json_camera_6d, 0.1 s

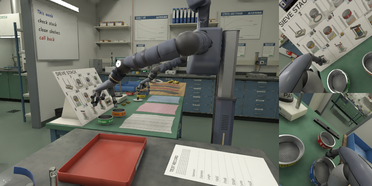R 41 -7 1719, -1 98 18, -97 -5 25, 70, tips 15 5 125, 24 90 126, 6 91 125, -10 42 56, -22 42 51. L -173 59 960, -1 99 17, 97 5 -25, 96, tips 15 9 124, 23 -103 125, 6 -104 125, -10 -40 66, -21 -39 59. Base. Camera 1150, 1 -98 -18
{"right": {"position": [0.041, -0.007, 1.719], "rotation": [-0.259, 0.168, -0.951, -0.966, -0.052, 0.254], "gripper": 0.070, "thumb": [0.015, 0.005, 0.125], "index": [0.024, 0.090, 0.126], "middle": [0.006, 0.091, 0.125], "ring": [-0.010, 0.042, 0.056], "little": [-0.022, 0.042, 0.051]}, "left": {"position": [-0.173, 0.059, 0.960], "rotation": [0.254, -0.164, 0.953, 0.967, 0.050, -0.249], "gripper": 0.096, "thumb": [0.015, 0.009, 0.124], "index": [0.023, -0.103, 0.125], "middle": [0.006, -0.104, 0.125], "ring": [-0.010, -0.040, 0.066], "little": [-0.021, -0.039, 0.059]}, "base": [0.000, 0.000, 0.000]}

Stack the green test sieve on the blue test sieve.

{"right": {"position": [0.041, -0.007, 1.720], "rotation": [-0.259, 0.168, -0.951, -0.966, -0.052, 0.254], "gripper": 0.055, "thumb": [0.017, 0.040, 0.120], "index": [0.023, 0.072, 0.125], "middle": [0.006, 0.074, 0.122], "ring": [-0.011, 0.042, 0.056], "little": [-0.021, 0.041, 0.051]}, "left": {"position": [-0.173, 0.068, 0.961], "rotation": [0.254, -0.163, 0.953, 0.967, 0.050, -0.249], "gripper": 0.096, "thumb": [0.015, 0.010, 0.124], "index": [0.023, -0.103, 0.125], "middle": [0.006, -0.104, 0.125], "ring": [-0.010, -0.040, 0.065], "little": [-0.021, -0.039, 0.059]}, "base": [0.000, 0.000, 0.000]}
